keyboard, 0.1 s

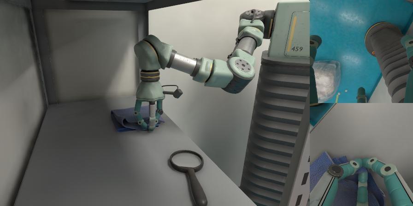R -13 311 640, 1 100 -7, -78 -3 -62, 5, tips 0 -5 148, 7 4 148, -13 11 146. L 564 124 475, 0 100 0, -90 0 44, 142, tips 0 82 147, 71 -41 147, -71 -41 147. Camera 1275, 0 34 94, 100 0 0

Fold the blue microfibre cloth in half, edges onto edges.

R> r6 w1 x5 index -2 -1 0
